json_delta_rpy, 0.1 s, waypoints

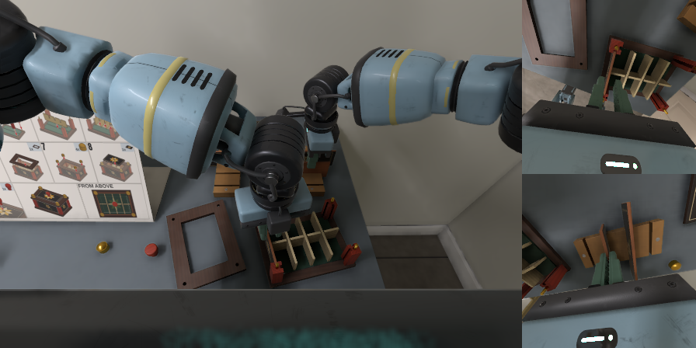R 536 -129 63, 0 -1 -100, 100 0 0, 4. L 317 -18 110, 1 1 -100, 24 -97 -1, 17. Base. Head 0 50. Camera 93 0 541, 64 0 -76, 0 -100 0

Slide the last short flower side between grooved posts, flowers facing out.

{"right": {"position": {"x": 0.0, "y": 0.0, "z": 2.0}, "rotation": {"roll": 0.5, "pitch": -0.1, "yaw": 0.6}, "grip": 0.00}, "left": {"position": {"x": 0.6, "y": 0.6, "z": -0.4}, "rotation": {"roll": 0.0, "pitch": 0.1, "yaw": 0.1}}, "base": {"forward": -0.2, "left": -0.4, "turn_left": 0.0}, "head": {"pan": 0.2, "tilt": -0.1}}
